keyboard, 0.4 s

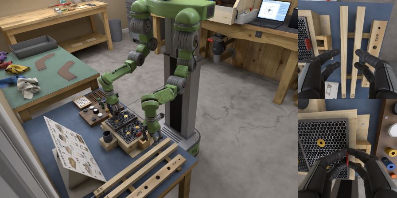R -284 904 1077, 9 99 -10, -65 14 74, 0, tips 18 -6 146, 18 7 146, -18 7 145, -18 -6 145. L -33 843 766, 0 100 0, 66 0 -75, 36, tips 18 26 146, 18 -26 146, -18 -25 147, -18 26 147. Base. Camera 1663, -4 60 80, 100 6 0

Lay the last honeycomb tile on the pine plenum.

R> d3 f10 s1 i1 j1 L> x1
